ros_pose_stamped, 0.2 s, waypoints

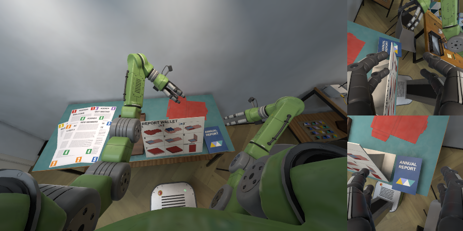R 454 -416 301, 36 33 -88, 27 -93 -24, 126, tips 18 -74 147, 18 74 147, -18 74 147, -18 -74 147. L 536 -74 443, -33 -74 -58, -87 -1 50, 63, tips 18 40 147, 18 -39 147, -18 -39 147, -18 39 147. Base. Head -5 55. Camera 106 -8 887, 57 -5 -82, -9 -100 0
right_pose: {position: {x: 0.4535, y: -0.4156, z: 0.3014}, orientation: {x: -0.962, y: -0.112, z: -0.203, w: 0.146}}
right_gripper: {position: 0.1261}
right_thumb: {thumb_x: 0.0184, thumb_y: -0.0739, thumb_z: 0.1467}
right_index: {index_x: 0.0184, index_y: 0.0737, index_z: 0.1467}
right_middle: {middle_x: -0.0184, middle_y: 0.0737, middle_z: 0.1467}
right_ring: {ring_x: -0.0184, ring_y: -0.0737, ring_z: 0.1467}
left_pose: {position: {x: 0.5356, y: -0.0744, z: 0.4435}, orientation: {x: 0.700, y: -0.548, z: 0.113, w: 0.443}}
left_gripper: {position: 0.0632}
left_thumb: {thumb_x: 0.0184, thumb_y: 0.0398, thumb_z: 0.1467}
left_index: {index_x: 0.0184, index_y: -0.0394, index_z: 0.1467}
left_middle: {middle_x: -0.0184, middle_y: -0.0394, middle_z: 0.1467}
left_ring: {ring_x: -0.0184, ring_y: 0.0395, ring_z: 0.1467}
base: {forward: 0.0000, left: 0.0000, turn_left: 0.000}
head: {pan: -0.088, tilt: 0.959}

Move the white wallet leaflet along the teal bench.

right_pose: {position: {x: 0.4534, y: -0.4155, z: 0.2761}, orientation: {x: -0.962, y: -0.112, z: -0.202, w: 0.146}}
right_thumb: {thumb_x: 0.0184, thumb_y: -0.0738, thumb_z: 0.1467}
right_middle: {middle_x: -0.0184, middle_y: 0.0736, middle_z: 0.1467}
left_pose: {position: {x: 0.5351, y: -0.0747, z: 0.4182}, orientation: {x: 0.700, y: -0.548, z: 0.113, w: 0.443}}
left_gripper: {position: 0.0634}
left_thumb: {thumb_x: 0.0184, thumb_y: 0.0400, thumb_z: 0.1468}
left_index: {index_x: 0.0184, index_y: -0.0394, index_z: 0.1469}
left_middle: {middle_x: -0.0184, middle_y: -0.0394, middle_z: 0.1469}
left_ring: {ring_x: -0.0184, ring_y: 0.0394, ring_z: 0.1469}
base: {forward: 0.0000, left: -0.0001, turn_left: 0.000}
head: {pan: -0.090, tilt: 0.959}
